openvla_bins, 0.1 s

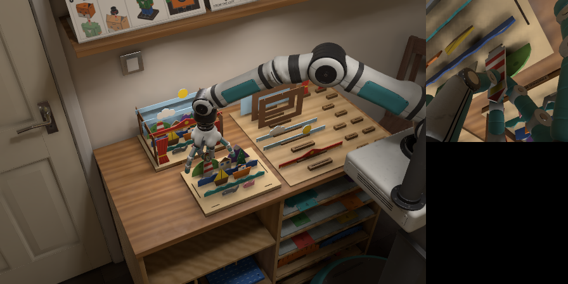R -22 55 1594, 2 73 68, -43 -61 67, 1, tips 0 -7 147, 89 -29 145, 6 7 148, -7 7 147, -89 -29 145. Base. Camera 1213, -3 -75 -66

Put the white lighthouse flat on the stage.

128 128 128 123 130 131 0 128 128 128 128 128 128 128 128 128 128 128 128 128 128 128 128 128 128
